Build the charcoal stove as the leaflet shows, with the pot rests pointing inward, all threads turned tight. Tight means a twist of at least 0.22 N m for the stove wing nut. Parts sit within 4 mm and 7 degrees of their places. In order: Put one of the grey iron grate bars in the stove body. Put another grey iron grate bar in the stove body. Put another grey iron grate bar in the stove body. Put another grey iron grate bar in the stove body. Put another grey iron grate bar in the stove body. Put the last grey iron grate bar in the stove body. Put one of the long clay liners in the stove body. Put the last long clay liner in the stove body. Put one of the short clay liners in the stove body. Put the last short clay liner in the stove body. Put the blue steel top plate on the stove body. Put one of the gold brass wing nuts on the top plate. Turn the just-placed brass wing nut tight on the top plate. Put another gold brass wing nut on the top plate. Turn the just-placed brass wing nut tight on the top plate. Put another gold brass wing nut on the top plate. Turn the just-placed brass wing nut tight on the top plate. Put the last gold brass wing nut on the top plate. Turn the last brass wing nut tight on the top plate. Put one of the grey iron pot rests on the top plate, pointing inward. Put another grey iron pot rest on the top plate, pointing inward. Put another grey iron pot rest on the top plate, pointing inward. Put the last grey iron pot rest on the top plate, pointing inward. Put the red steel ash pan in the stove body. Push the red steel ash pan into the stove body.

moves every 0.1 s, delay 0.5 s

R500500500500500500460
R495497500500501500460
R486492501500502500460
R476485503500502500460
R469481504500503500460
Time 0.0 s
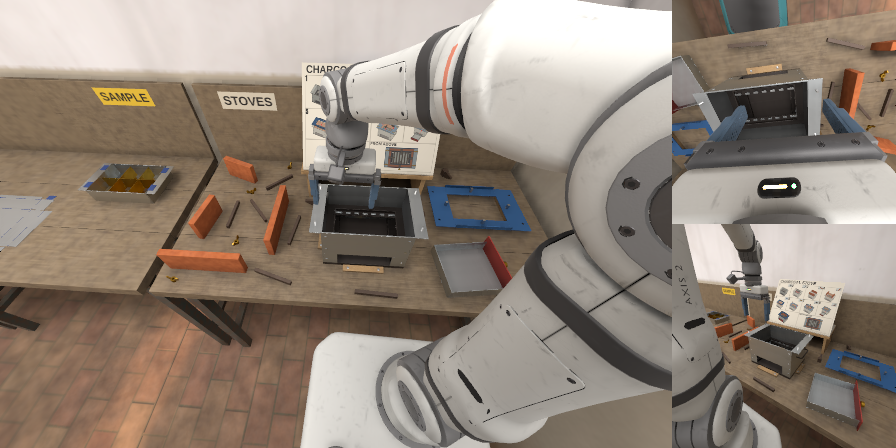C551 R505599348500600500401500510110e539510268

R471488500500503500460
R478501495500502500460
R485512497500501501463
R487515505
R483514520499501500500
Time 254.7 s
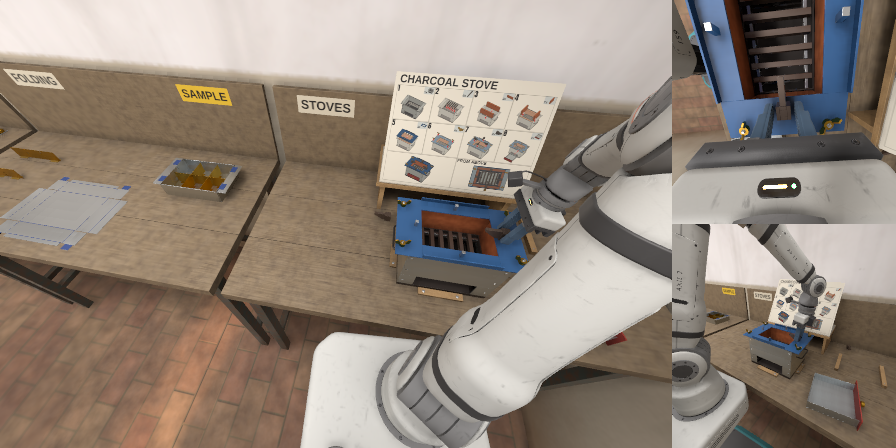C551 R602622342483598503519500598030e559513283

R548509527500479494500
R548513529501478493500
R546514529502476493500
R546516531502475493500
R545519532503474493500
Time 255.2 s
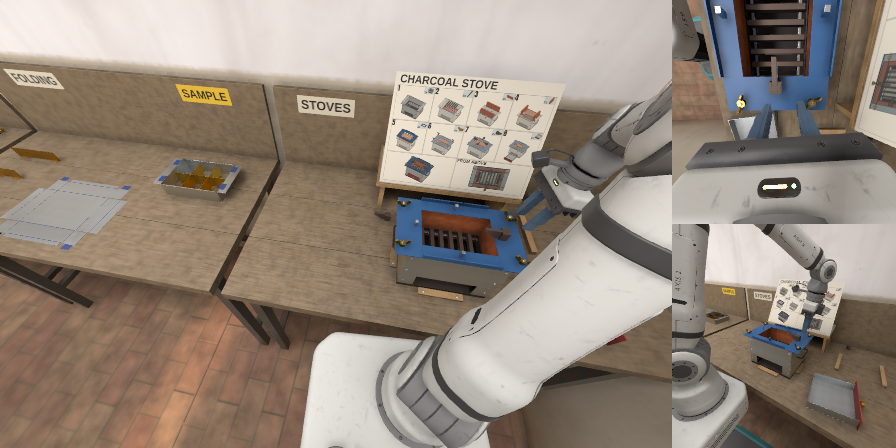C551 R614611347487599501504500600036e564515288

R543521533504473493500
R541522534505473493500
R539524535505472493500
R537525537506471493500
R534526539507470494500
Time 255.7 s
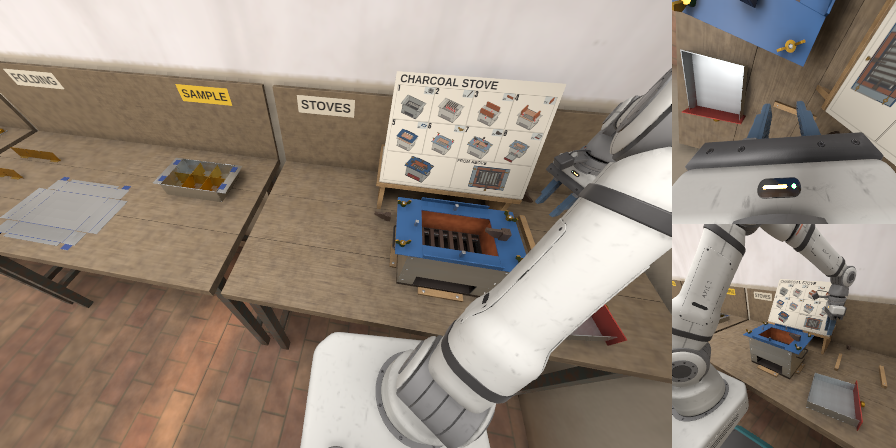C551 R638618362498600499463500593036e579526303

R529527541508470494500
R525529543509469495500
R520529545509469496500
R516530546509469497500
R513529545510471498500
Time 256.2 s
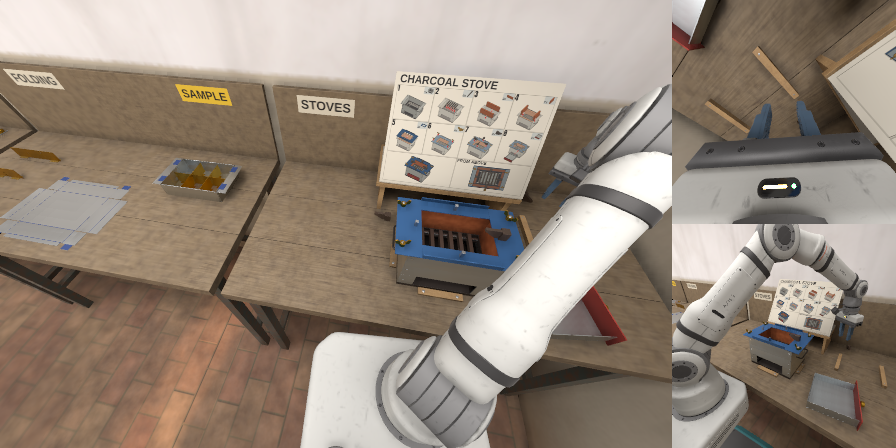C551 R659629380507599509423500564036e593542315

R510527541509473499500
R507520530507480500500
R504513519504488500500
R501506509502495500500
R500504504501498500500
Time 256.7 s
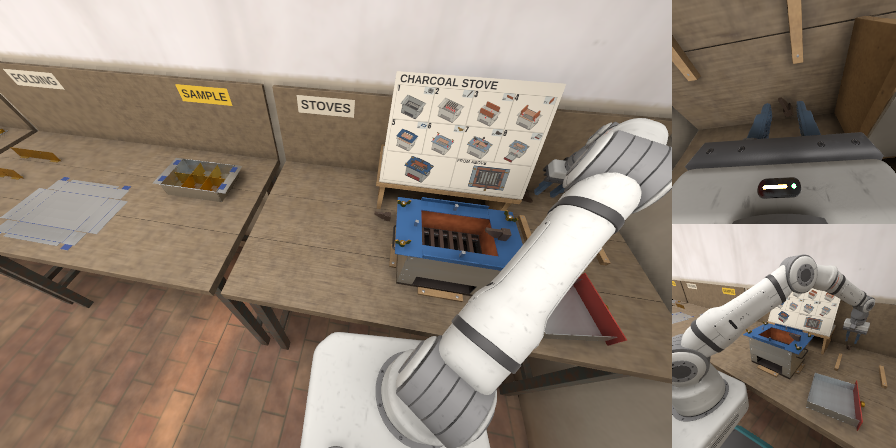C551 R670644402504596526401500514036e604564326

hold
R500501501
hold
hold
R499507501
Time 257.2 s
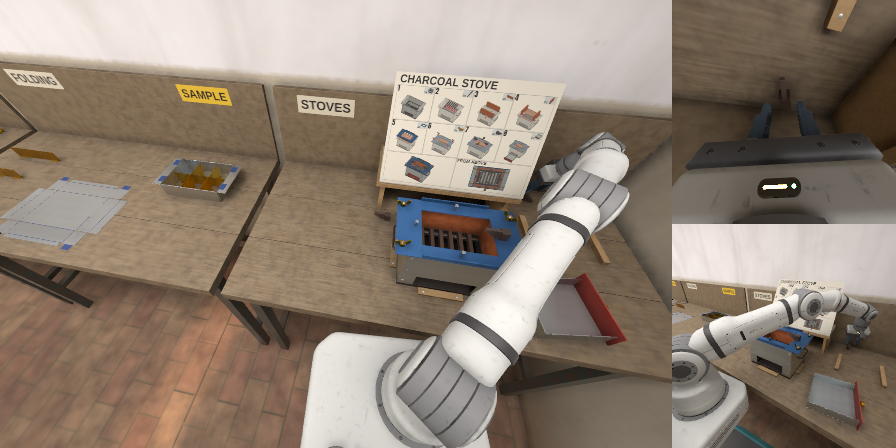C551 R673652413496594533401500489036e609580331

R498513503501500500500
R498518505
R499517506
R499515505
R500512504
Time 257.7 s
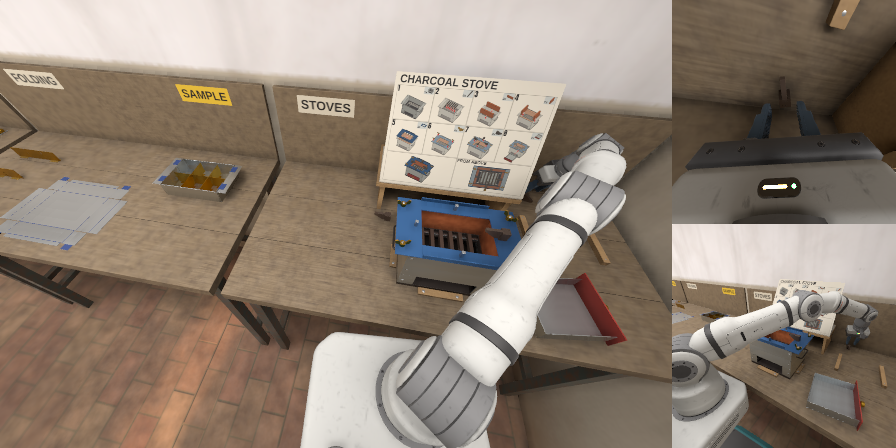C551 R673653413496594534401500489036e609581331

R500506503
R500503501
R500501500
hold
hold
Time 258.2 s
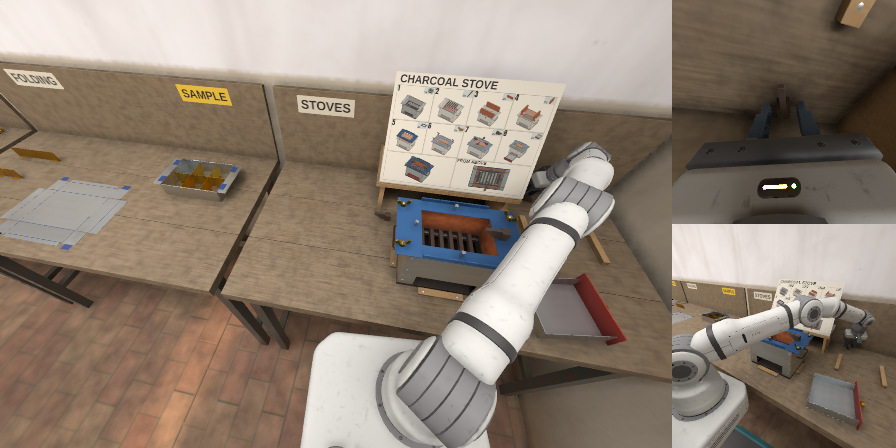C551 R672661416496594534401500489036e609587333

hold
R500499500500500500464
hold
hold
hold
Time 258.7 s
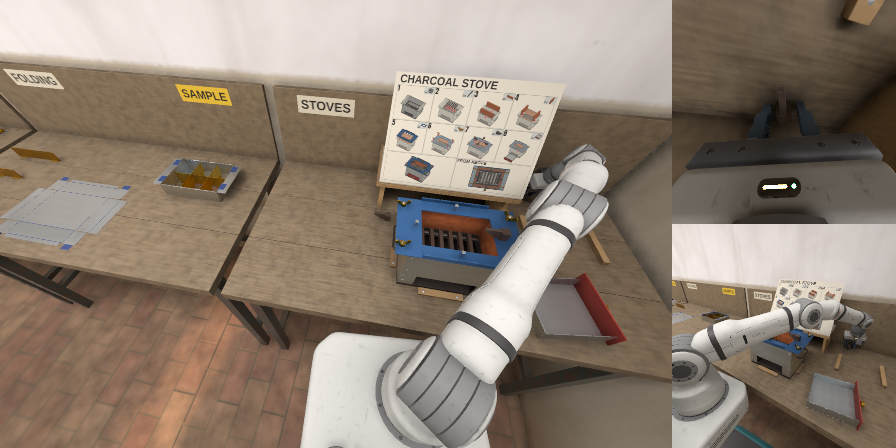C551 R672663416496594534401500489036e609588333

hold
hold
R500498499
R500490496
R500478492
R499464485
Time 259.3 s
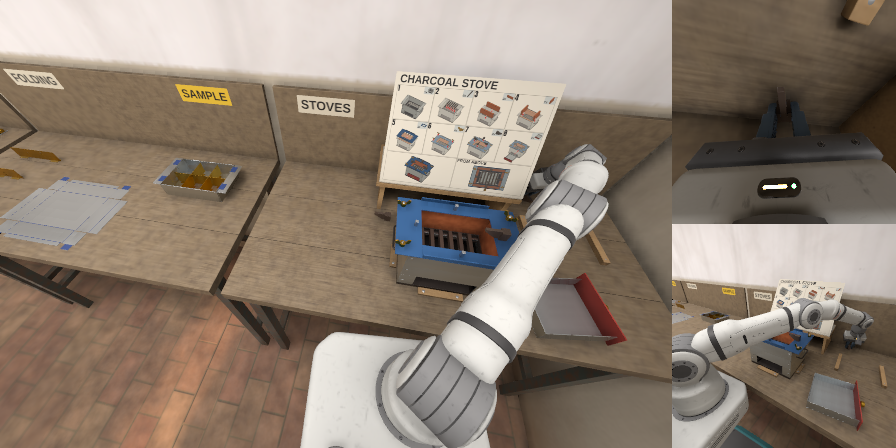C551 R672663417496594534401500489019e609588333

R497455479
R493452473
R488454470
R482459467
R478463465
R473468463
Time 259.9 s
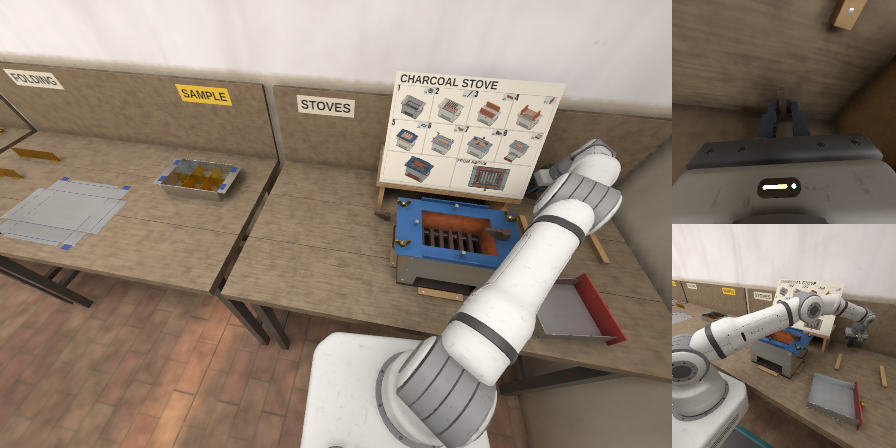C551 R672653412496594535401500489019e608574328

R470471462
R466474463499501500500
R463475466499502500500
R459477471499504500500
R456478476500506500500
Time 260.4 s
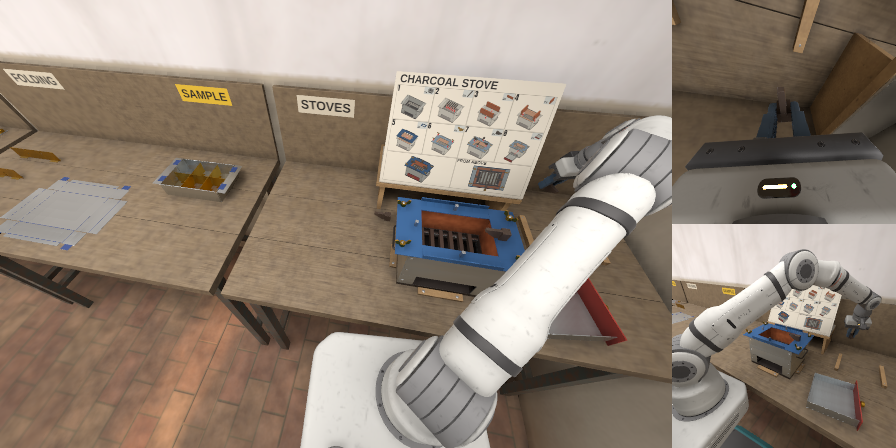C551 R664631396496594535401500489019e598546315

R452480482500508500500
R449482487499509501500
R448484492499510501500
R448485495500511501500
R447488495500510500500
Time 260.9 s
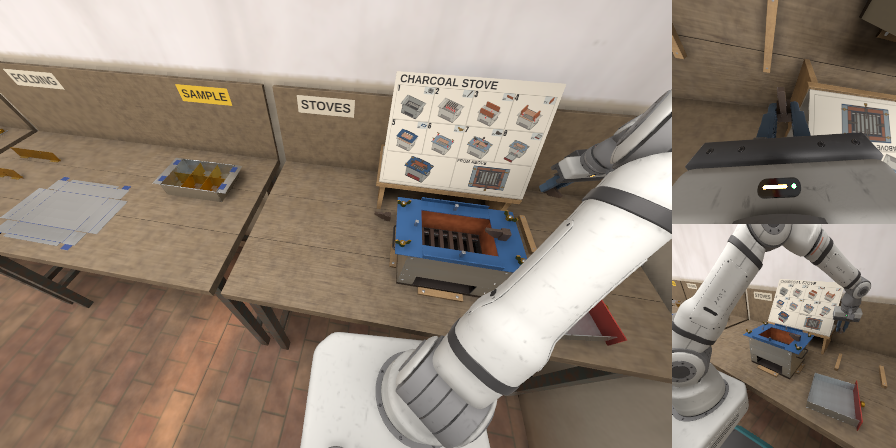C551 R645618379498594535400501493019e580525300

R446493494500508500500
R446500492500506500500
R447505490500504501500
R449509489
R455511490
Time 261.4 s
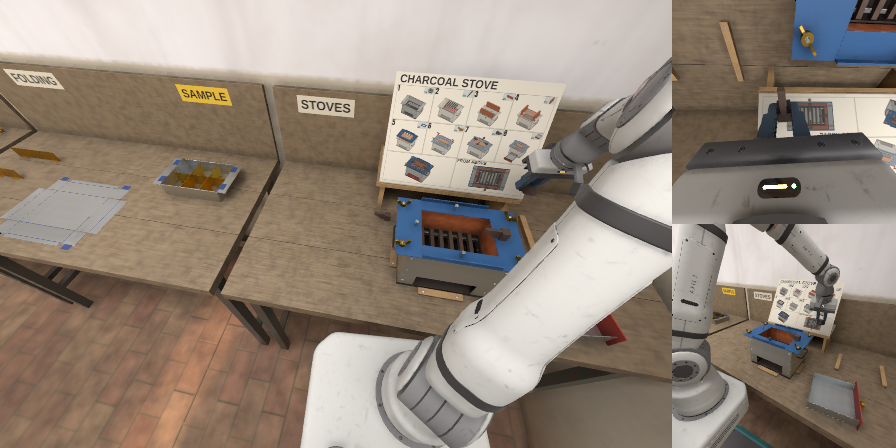C551 R618610374504594535401500511019e560514288

R468510493
R481508496
R491505498
R497504499
R500502500
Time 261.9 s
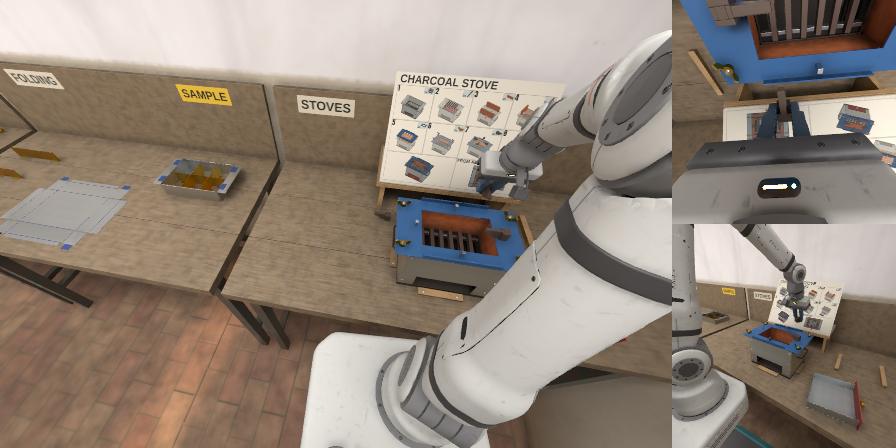C551 R591612369507594534402501519019e548511277

hold
hold
hold
hold
R494502496
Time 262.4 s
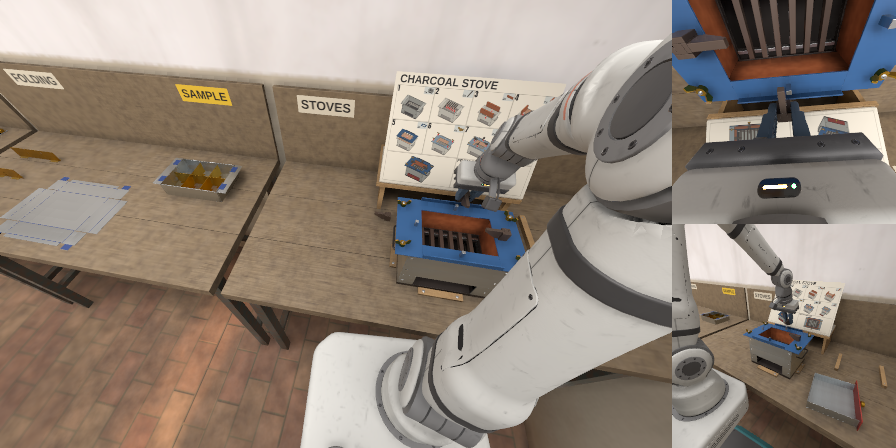C551 R584615368507594534402500519019e547511276

R490504493
R491504493
R496504497
R500504500
R500504500
R500504500
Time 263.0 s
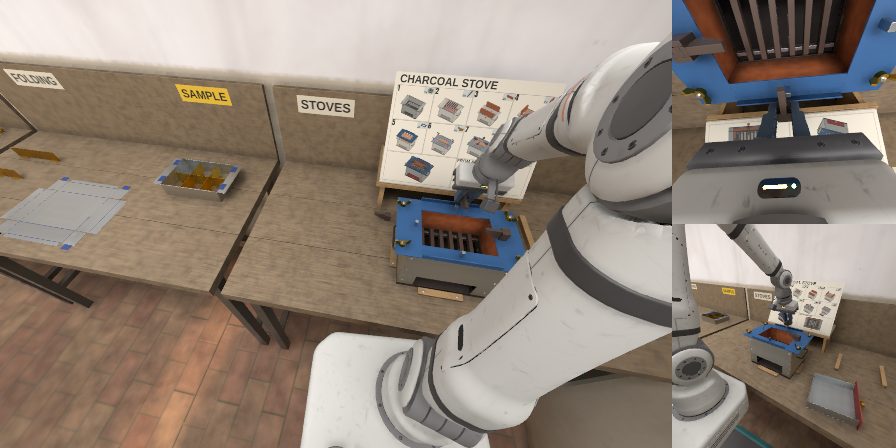C551 R582616366507594534402500519019e546510275

R500504500
hold
hold
hold
R500504500
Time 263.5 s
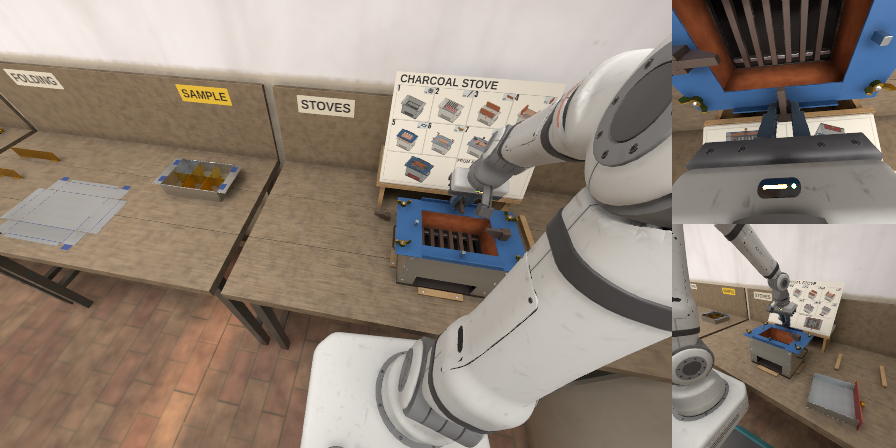C551 R581618366507594534402500519019e546510276

R500507500
R500508500
R500506499
R500504499
R500502500
hold
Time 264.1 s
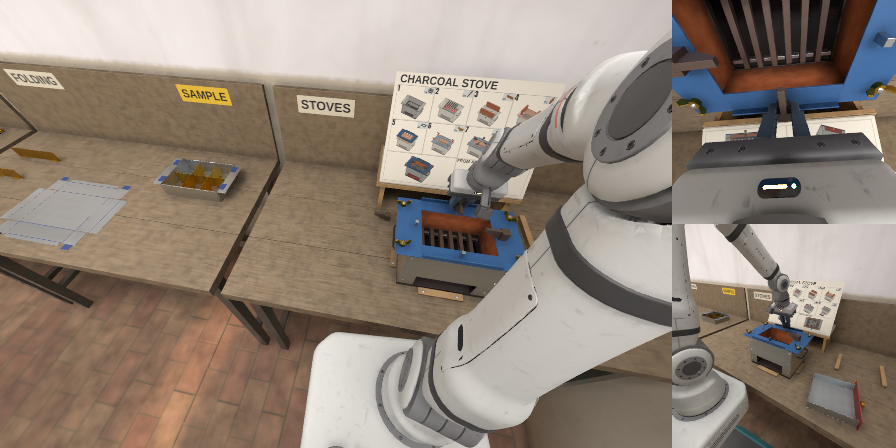C551 R581620366507594534402500519019e546511277

hold
R500501500499500500512
hold
R500501500500500500500
hold
hold
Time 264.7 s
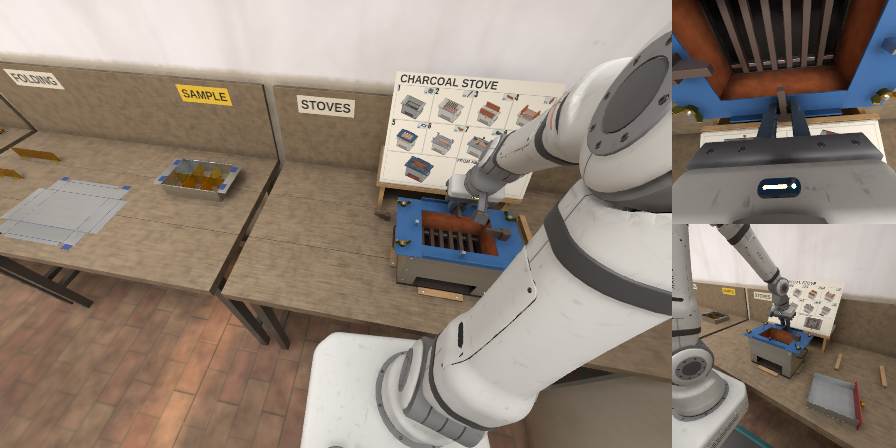C551 R581623366507594534402500519019e547511278

hold
hold
hold
R500490500
R500479501499498500500
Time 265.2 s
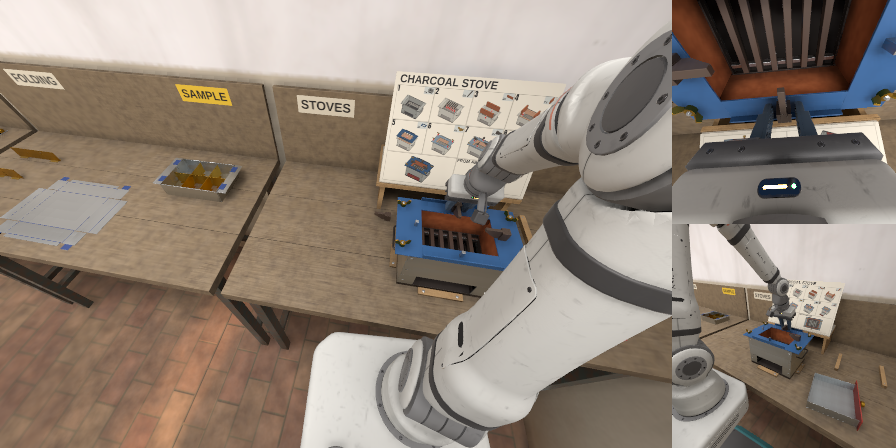C551 R581623365507594534402500519031e547511278

R499469505494492501500
R498465511489485502500
R495467520484478501500
R489473526482475500500
R482486533481474498500
R478499538482474497500
R480512537483475496500
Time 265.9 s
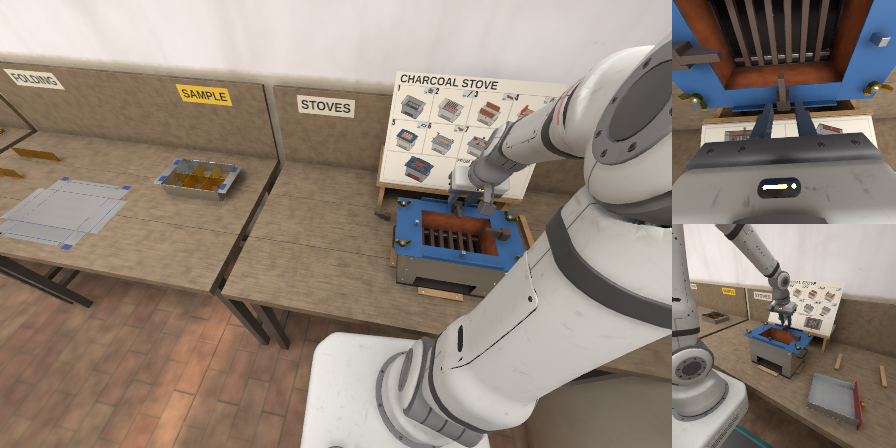C551 R581614367504596529401500511031e547511278

R484520533485477495500
R490518523489484495500
R494512514493490497500
R498506506497495498500
R499504503499497499500
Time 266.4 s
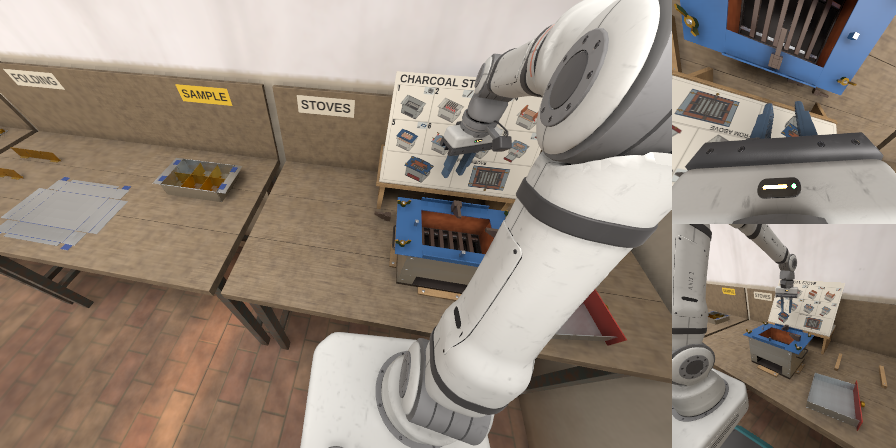C551 R573605382500600498405499468031e550518302

hold
hold
hold
hold
B494500500
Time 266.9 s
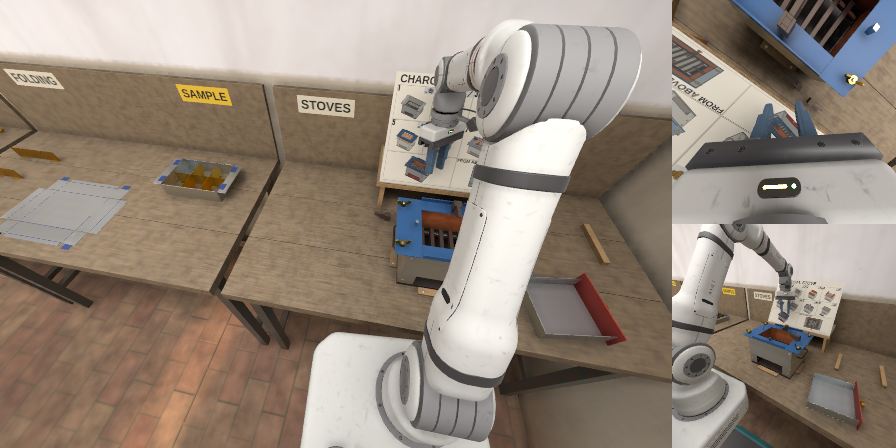C551 R569612391508598483415499448031e549524315

B484500500
B472500500
B462500501
B454500501
B448500501
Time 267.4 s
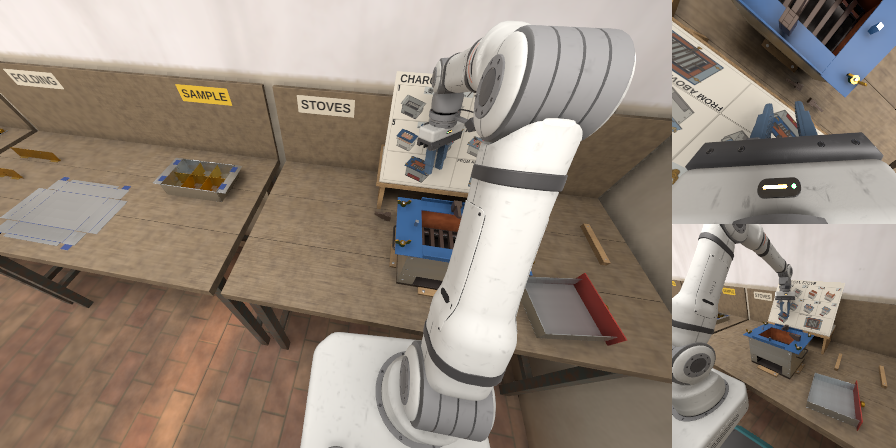C551 R569613391509598483415499447031e549524314

B443500501
B442500502
B444500502
B449500502
B455500502
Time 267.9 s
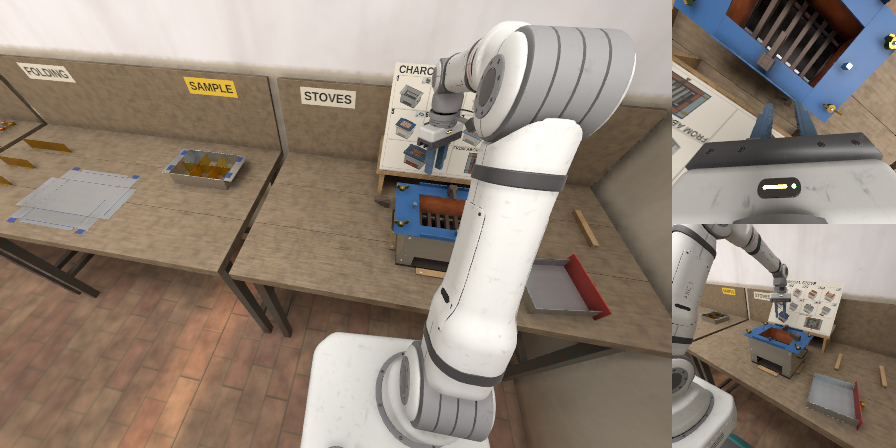C551 R569612392509598484415499447031e549524315

B464500503
B475499503
B487499503
hold
hold
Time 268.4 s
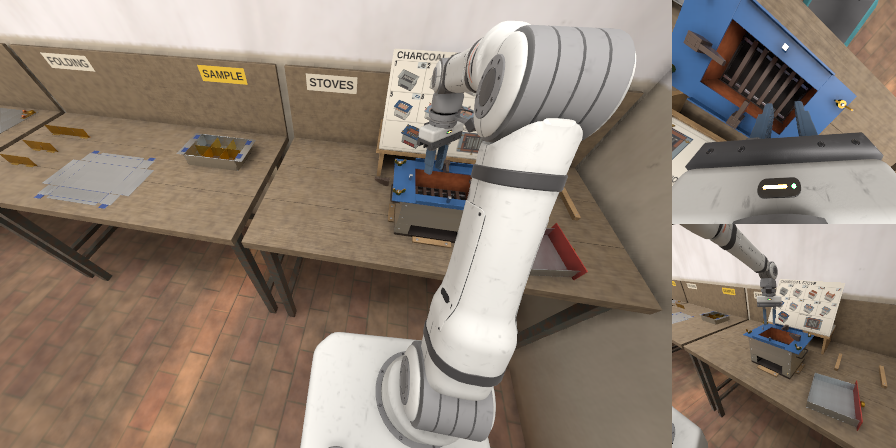C551 R569612392509598484415499447031e549524315

hold
hold
hold
R493500505497496498500 B500500500
R485499510495491496500
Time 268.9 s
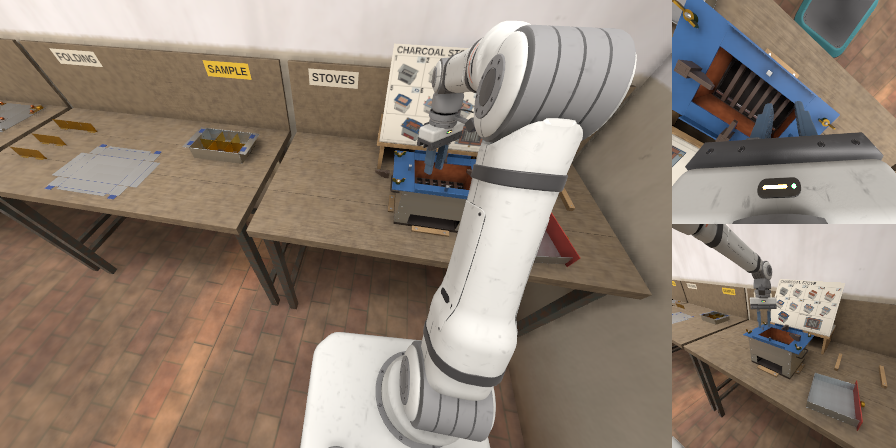C551 R569613392509598484415499447031e549524315

R474499518491485494500
R467499523488480491500
R463501527487477488500
R462504528488476487500
R464512526490476486500
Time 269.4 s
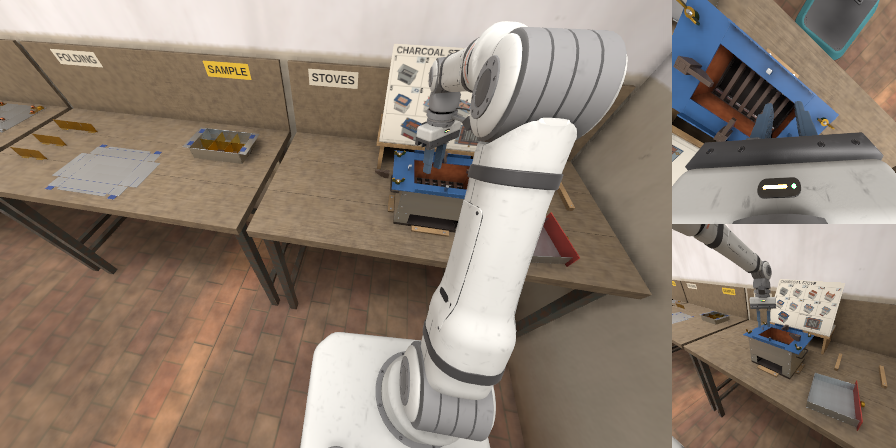C551 R566612394512597481418499442031e547526318

R467521525491476485500
R473529527492476485500
R480533530494477485500
R490535534496479485500
R497536537497480486500
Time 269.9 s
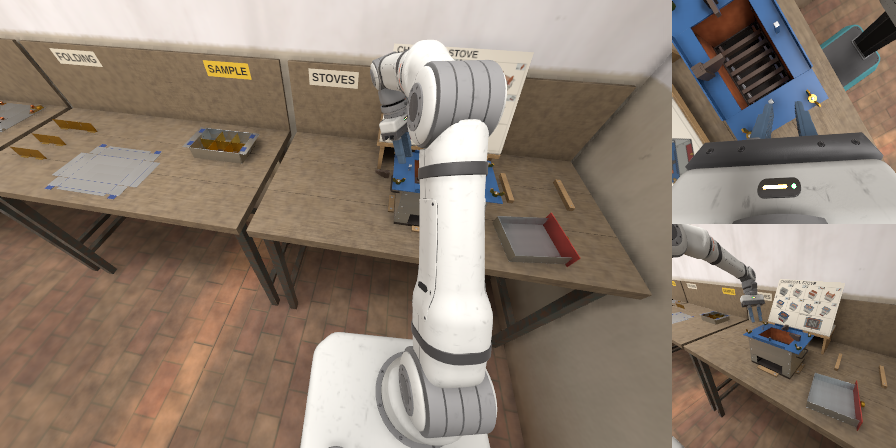C551 R549614407541587472446498416031e533539334

R504537538498482487500
R509537536499483488500
R518537531500486490500
R527536524501489492500
R534533517501493495500
